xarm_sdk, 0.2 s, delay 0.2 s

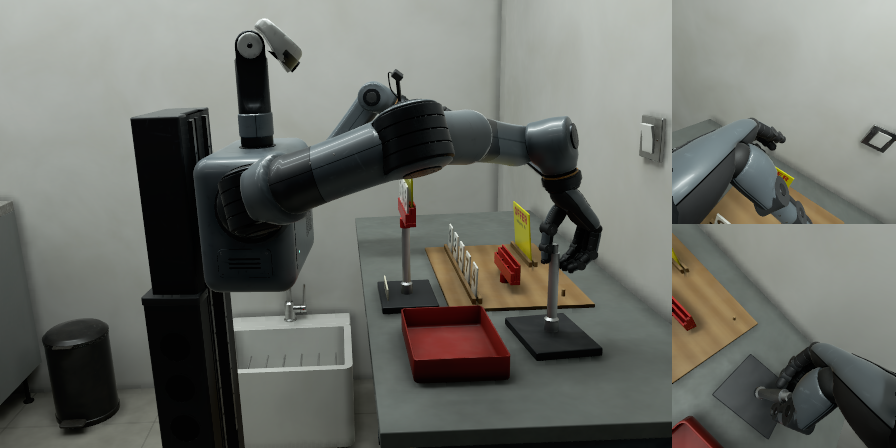R 593 -49 1010, -36 -10 -93, 90 23 -38, 19, tips 16 28 123, 25 64 124, 6 62 123, -14 62 121. L 443 392 1186, 59 -60 -55, -71 -71 0, 96, tips 17 13 122, 29 -106 124, 6 -107 125, -18 -107 121. Base. Camera 326 -1172 1384, -11 96 -26, 99 10 -5
right.set_servo_cartesian([592.9, -49.0, 1009.8, -157.9, 0.3, 104.3])
right.set_gripper_position(165)
right.move_thumb(16.4, 27.9, 122.9)
right.move_index(25.0, 63.7, 124.0)
right.move_middle(5.6, 62.3, 123.2)
right.move_ring(-13.9, 61.5, 121.0)
left.set_servo_cartesian([442.8, 391.8, 1186.3, 179.5, -56.8, -44.7])
left.set_gripper_position(850)
left.move_thumb(16.8, 12.6, 122.0)
left.move_index(29.1, -105.9, 123.5)
left.move_middle(5.6, -106.9, 124.6)
left.move_ring(-18.0, -107.0, 121.0)
base.move(0.0, 0.0, 0.0)

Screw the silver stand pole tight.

right.set_servo_cartesian([592.8, -47.1, 1010.2, -158.0, 0.1, 154.3])
right.set_gripper_position(147)
right.move_thumb(16.4, 30.0, 122.9)
right.move_index(25.1, 63.6, 124.0)
right.move_middle(5.6, 62.1, 123.2)
right.move_ring(-13.5, 61.0, 120.9)
left.set_servo_cartesian([443.0, 391.7, 1186.1, 179.5, -56.8, -44.7])
